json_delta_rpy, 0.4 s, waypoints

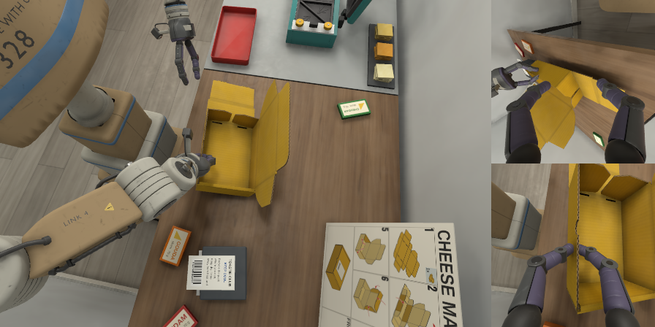R 391 -85 99, -11 52 -85, 99 15 -3, 0, tips 0 -6 145, 0 8 146. L 299 137 129, 28 -64 -71, -2 74 -67, 75, tips 0 47 147, 0 -45 147. Base. Camera 584 -284 724, -10 32 -94, 97 25 -2

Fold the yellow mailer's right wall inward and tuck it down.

{"right": {"position": {"x": 3.2, "y": 1.4, "z": 5.7}, "rotation": {"roll": -0.4, "pitch": 1.8, "yaw": 0.0}, "thumb": {"thumb_x": 0.0, "thumb_y": 13.7, "thumb_z": -6.8}, "index": {"index_x": 0.0, "index_y": -20.5, "index_z": -11.2}}, "left": {"position": {"x": -6.8, "y": 10.6, "z": -46.5}, "rotation": {"roll": 1.1, "pitch": -3.6, "yaw": -2.6}, "thumb": {"thumb_x": 0.0, "thumb_y": -0.2, "thumb_z": 0.0}, "index": {"index_x": 0.0, "index_y": -1.0, "index_z": -0.8}}}
